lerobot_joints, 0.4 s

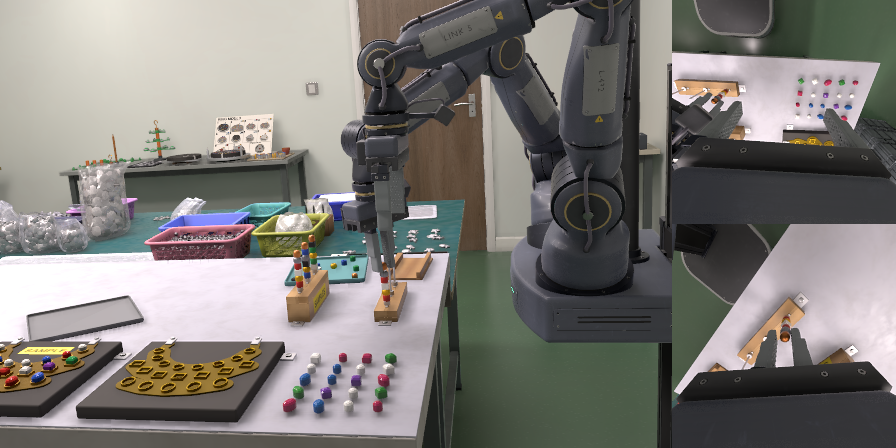R joints -63 63 -29 72 13 69 81, 405 166 956, -7 -4 -100, 67 74 -7, 19. L joints -6 0 -14 105 -21 73 -4, 360 330 1080, 0 0 -100, 4 100 0, 110. Torso joints 526. Base. Camera 208 1390 1297, 22 -95 -21, -98 -20 -8
{"right_j1.pos": -62.9, "right_j2.pos": 62.7, "right_j3.pos": -28.6, "right_j4.pos": 71.6, "right_j5.pos": 13.3, "right_j6.pos": 68.8, "right_j7.pos": 80.6, "right_grip.pos": 17, "left_j1.pos": -5.7, "left_j2.pos": -0.3, "left_j3.pos": -13.6, "left_j4.pos": 105.2, "left_j5.pos": -20.7, "left_j6.pos": 73.0, "left_j7.pos": -4.3, "left_grip.pos": 100, "t1.pos": 525.5, "forward.pos": 0.0, "left.pos": 0.0, "turn_left.pos": 0.0}

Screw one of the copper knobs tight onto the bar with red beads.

{"right_j1.pos": -57.3, "right_j2.pos": 57.7, "right_j3.pos": -15.7, "right_j4.pos": 76.1, "right_j5.pos": -0.1, "right_j6.pos": 62.0, "right_j7.pos": 34.4, "right_grip.pos": 17, "left_j1.pos": -5.6, "left_j2.pos": 0.5, "left_j3.pos": -13.7, "left_j4.pos": 104.6, "left_j5.pos": -20.7, "left_j6.pos": 73.1, "left_j7.pos": -2.3, "left_grip.pos": 100, "t1.pos": 525.6, "forward.pos": 0.1, "left.pos": 0.0, "turn_left.pos": 0.0}
